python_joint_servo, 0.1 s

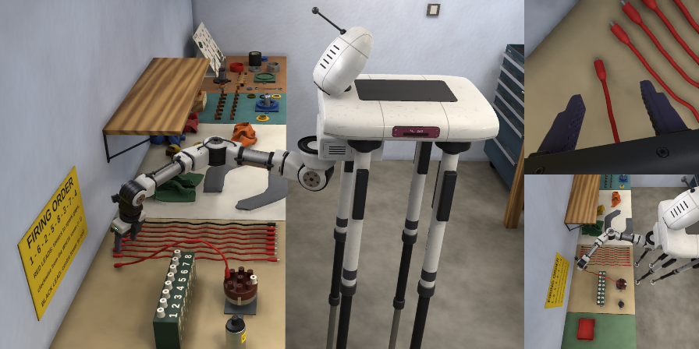R joints 18 96 -93 75 79 -87 -92, 874 176 113, 26 -15 -95, -50 -87 0, 60. Torso joints 670. Base. Camera 344 1630 1202, 4 -87 -49, -100 -5 0
arm.servo_j([0.311, 1.668, -1.629, 1.318, 1.376, -1.523, -1.604])
arm.gripper.move(0.060)
torso.move(0.670)
base.move(0.000, 0.000, 0.000)

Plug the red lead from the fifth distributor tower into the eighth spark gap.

arm.servo_j([0.317, 1.650, -1.652, 1.342, 1.310, -1.450, -1.698])
